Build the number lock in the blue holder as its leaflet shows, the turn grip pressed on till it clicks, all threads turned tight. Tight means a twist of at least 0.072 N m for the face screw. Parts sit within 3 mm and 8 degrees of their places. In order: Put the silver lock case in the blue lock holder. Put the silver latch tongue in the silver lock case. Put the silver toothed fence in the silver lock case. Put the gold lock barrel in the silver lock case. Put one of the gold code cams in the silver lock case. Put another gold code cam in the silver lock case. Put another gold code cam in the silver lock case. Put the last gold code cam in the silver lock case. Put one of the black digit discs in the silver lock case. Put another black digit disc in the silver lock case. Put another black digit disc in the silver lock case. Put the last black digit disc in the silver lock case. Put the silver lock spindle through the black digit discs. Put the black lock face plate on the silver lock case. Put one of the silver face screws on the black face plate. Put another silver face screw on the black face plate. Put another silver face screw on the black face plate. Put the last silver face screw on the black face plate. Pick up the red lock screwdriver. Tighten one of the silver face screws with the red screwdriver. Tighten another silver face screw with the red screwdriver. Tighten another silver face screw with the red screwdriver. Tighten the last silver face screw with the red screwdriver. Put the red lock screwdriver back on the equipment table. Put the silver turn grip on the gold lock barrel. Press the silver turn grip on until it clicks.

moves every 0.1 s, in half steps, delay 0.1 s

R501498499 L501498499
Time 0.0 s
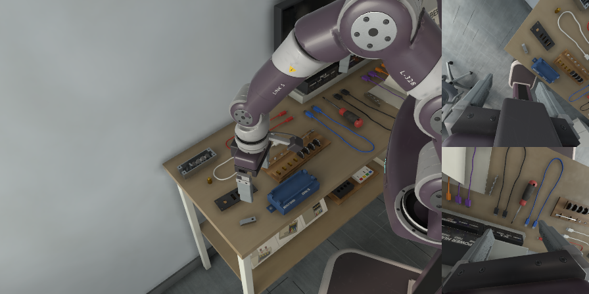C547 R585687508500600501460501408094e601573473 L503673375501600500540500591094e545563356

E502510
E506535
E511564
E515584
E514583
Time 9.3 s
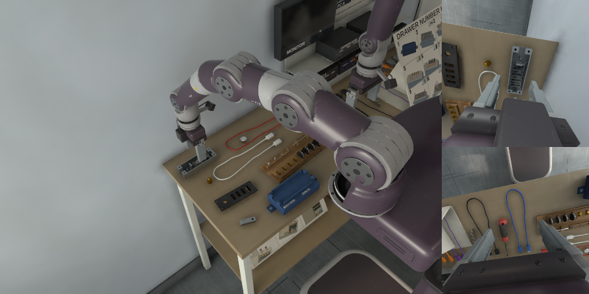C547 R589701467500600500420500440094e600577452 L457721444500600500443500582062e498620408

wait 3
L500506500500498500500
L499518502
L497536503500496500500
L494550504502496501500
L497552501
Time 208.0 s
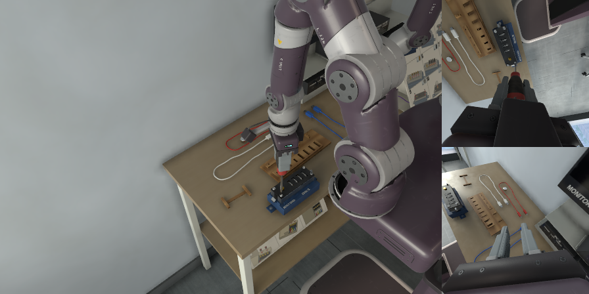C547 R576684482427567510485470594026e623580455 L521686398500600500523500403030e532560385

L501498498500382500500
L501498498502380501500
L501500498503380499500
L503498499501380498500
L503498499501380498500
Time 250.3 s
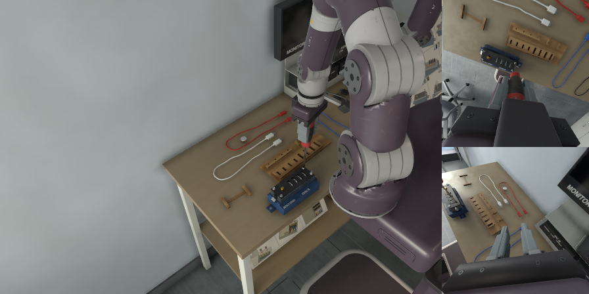C547 R577684482427567510485470594026e623580456 L540688423500600500574500567030e547566395

L499502496499624502500
L499502497499622502500
L499502497499622502500
L499502497499622502500
L499502496499622502500
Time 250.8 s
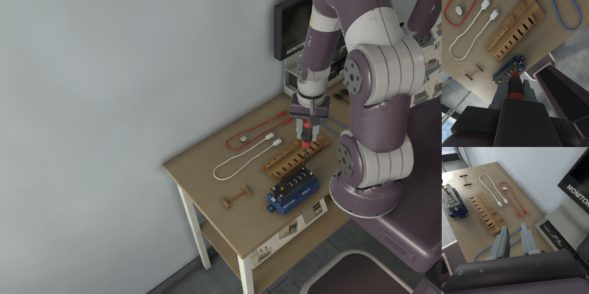C547 R577684482427567510485470594026e623580456 L540688423500600500593500463030e547566395

L499502496499622502500
L499502496499624502500
L497502497499624502500
L497502497500622500500
L499502497499612502500
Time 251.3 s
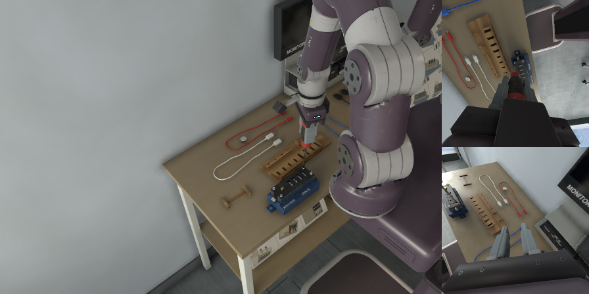C547 R577684482427567510485470594026e623580456 L540688423500600500507500400030e547566395

L499494497501572503500
L499488497500520500500
L499488497500456500500
L501494496500408500500
L501498496500386500500
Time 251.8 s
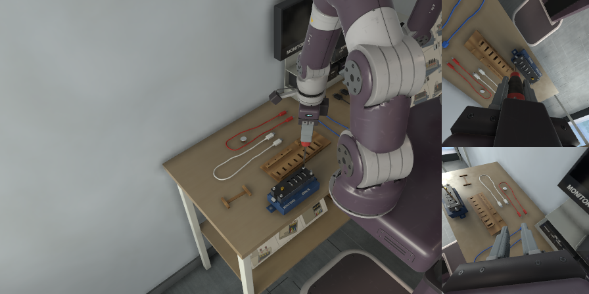C547 R577684482427567510485470594026e623580456 L540686423500600500489500401030e547565394

L501498498501380498500
L501498498501380498500
L501498498500380500500
L501498498500380500500
L503498499501380498500
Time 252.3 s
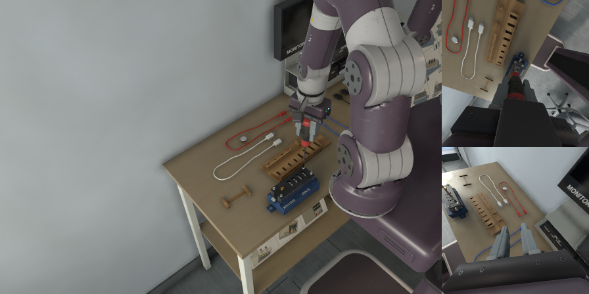C547 R577684482427567510485470594026e623580456 L540686423500600500584500445030e547565394

L501498498503380499500
L500500500500380500500
L501500498501380498500
L501498498501380498500
L499498497501380498500
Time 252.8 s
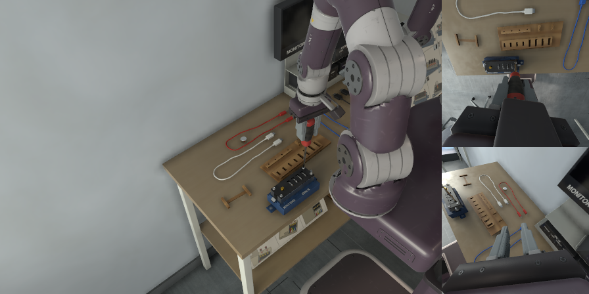C547 R577684482427567510485470594026e623580456 L540687423500600500586500551030e547566394

L499498497500382500500
L499498497502382501500
L501498498502380501500
L501498498501378498500
L499498497501380498500
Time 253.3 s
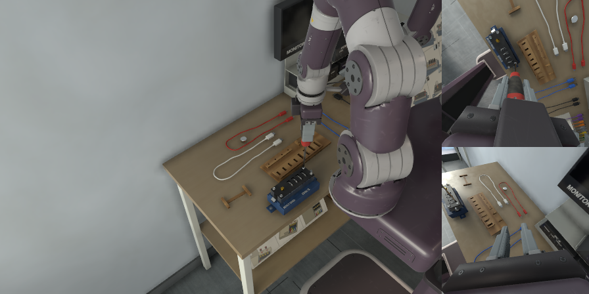C547 R577684482427567510485470594026e623580456 L540687423500600500492500600030e547566394

L499498497502382501500
L499498496502380501500
L501500496501380498500
L501502496501388498500
L499506497500428500500
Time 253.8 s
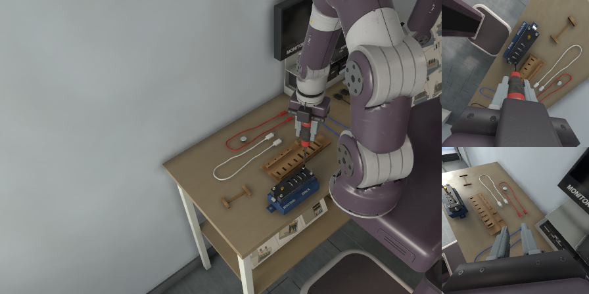C547 R577684482427567510485470594026e623580456 L540687423500600500408500538030e547566394

L499510497
hold
hold
L501502496500550500500
L501502498500600500500
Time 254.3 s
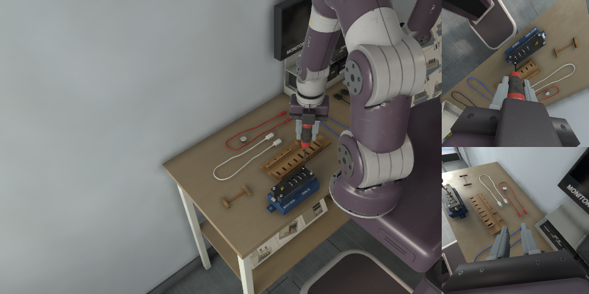C547 R577684482427567510485470594026e623580456 L540688423500600500402500522030e546567395

L501502498499618502500
L501502498499622502500
L499502496500622500500
L499502496500622500500
L501502496499622502500
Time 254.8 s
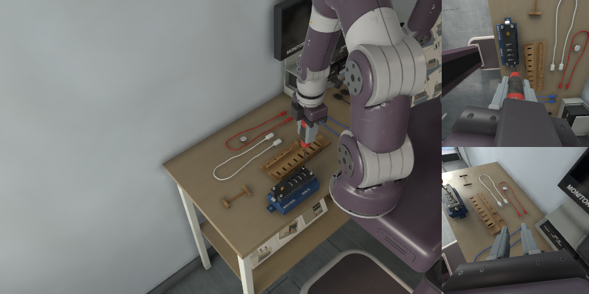C547 R577684482427567510485470594026e623580456 L540688423500600501473499596030e546567395

L501502498499622502500
L501502498499622502500
L501502496499622502500
L501502496499624502500
L499502496499622502500
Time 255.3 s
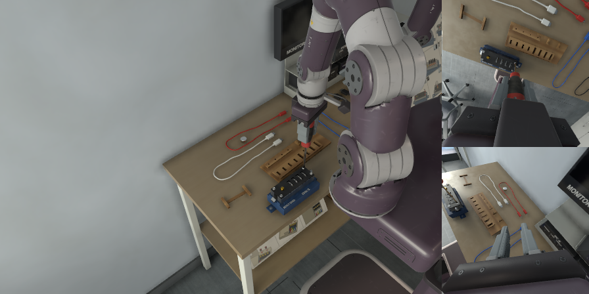C547 R577684482427567510485470594026e623580456 L540688423500600501574499567030e547567395

L499502496499622502500
L499502496499622502500
L499504496499622502500
L499504496499622502500
L499504496499622502500
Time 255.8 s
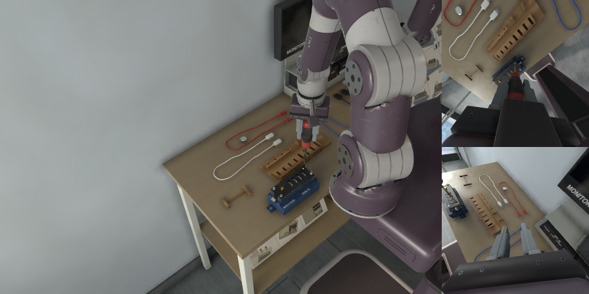C547 R577684482427567510485470594026e623580456 L540688423501600500593500463030e546567395

L499504496499618502500
L499504496499590502500
L499504496499560502500
L499504496499544502500
L499504497500542500500
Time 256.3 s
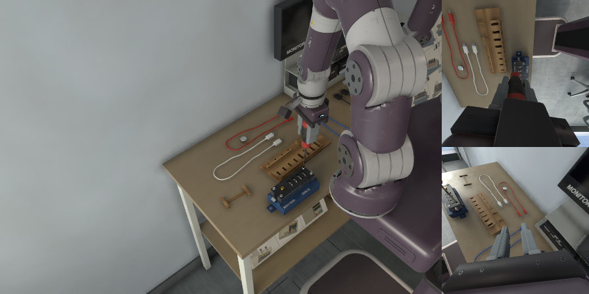C547 R577684482427567510485470594026e623580456 L540688423500600500538500407030e547567394

L497504497500542500500
L499504497500548500500
L499504497499574502500
L499502497501596503500
L499496496501570503500
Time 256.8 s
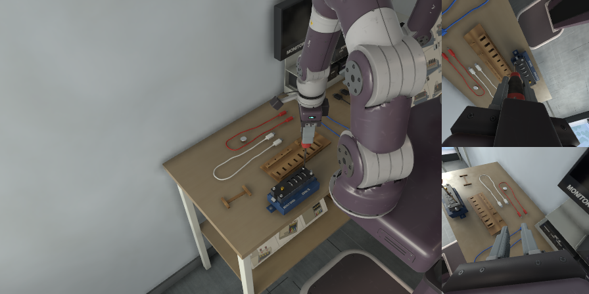C547 R577684482427567510485470594026e623580456 L540688423500600500486500401030e546567395

L499488496500520500500
L499488497500456500500
L501494498500408500500
L501498496500386500500
L501498498501380498500
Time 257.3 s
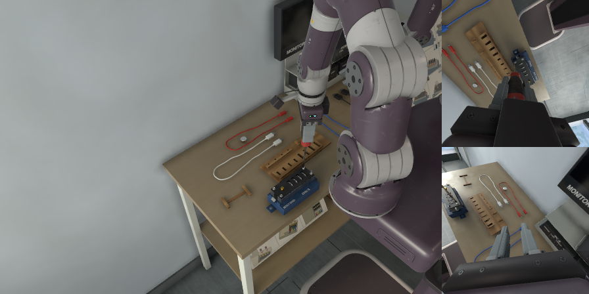C547 R577684482427567510485470594026e623580456 L540687422500600500510500401030e547566393

L501498498501380498500
L501500498501380498500
L501500498500380500500
L501498498500380500500
L503498499501380498500
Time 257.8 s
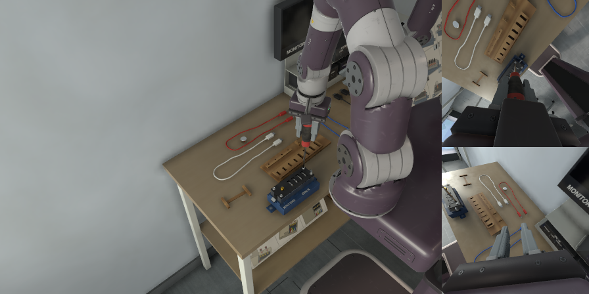C547 R577684482427567510485470594026e623580456 L540687423500600500594500466030e547566393

L501498498501380498500
L498498499501380498500
L500498500502382501500
L501498498502380501500e501498504
L501498498501380498500
